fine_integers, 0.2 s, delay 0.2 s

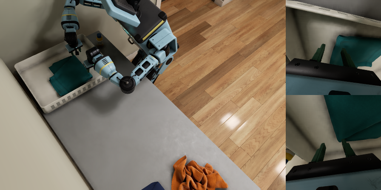R 485 -227 89, -9 -25 -96, 99 2 -10, 51. L 465 -19 88, 6 -22 -97, 100 2 6, 51. Base. Camera 822 974 1367, -35 -40 -84, -81 58 6
48471,-22678,8917,20922,21659,-3715,5122,46529,-1910,8791,20564,20928,-1707,5092,0,0,0

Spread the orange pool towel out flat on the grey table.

49612,-21062,11771,21991,19955,-3103,5122,47081,-20,11622,22004,19794,-1659,5392,-6,22,0
